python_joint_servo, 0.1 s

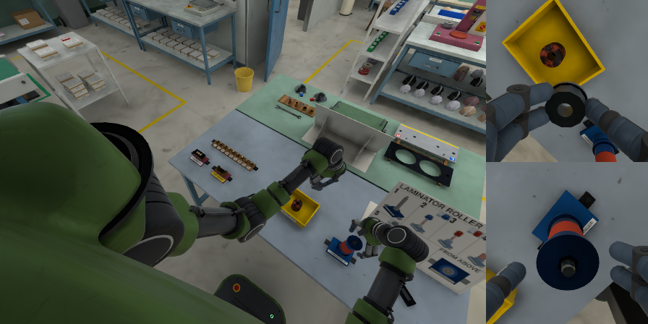R joints 4 1 104 27 -77 135, 512 -208 1022, -3 -2 -100, -75 -66 3, 72, tips 0 -45 146, 12 44 147, -12 45 147. L joints -19 26 83 17 -78 150, 618 9 1092, -6 8 -100, 63 -77 -10, 25, tips 0 22 145, 12 -20 146, -12 -21 146. Torso joints 830. Base. Camera 95 40 1826, 48 33 -81, 56 -83 0
right.servo_j([0.077, 0.010, 1.819, 0.472, -1.350, 2.356])
right.gripper.move(0.072)
right.move_thumb(0.000, -0.045, 0.146)
right.move_index(0.012, 0.044, 0.147)
right.move_middle(-0.012, 0.045, 0.147)
left.servo_j([-0.334, 0.447, 1.445, 0.301, -1.368, 2.612])
left.gripper.move(0.025)
left.move_thumb(0.000, 0.022, 0.145)
left.move_index(0.012, -0.020, 0.146)
left.move_middle(-0.012, -0.021, 0.146)
torso.move(0.830)
base.move(0.000, 0.000, 0.000)

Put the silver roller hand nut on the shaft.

right.servo_j([0.172, 0.061, 1.899, 0.492, -1.490, 2.367])
right.gripper.move(0.086)
right.move_thumb(0.000, -0.051, 0.146)
right.move_index(0.012, 0.051, 0.147)
right.move_middle(-0.012, 0.052, 0.147)
left.servo_j([-0.477, 0.485, 1.399, 0.261, -1.342, 2.699])
left.gripper.move(0.010)
left.move_thumb(0.000, 0.009, 0.141)
left.move_index(0.012, -0.009, 0.143)
left.move_middle(-0.012, -0.010, 0.143)
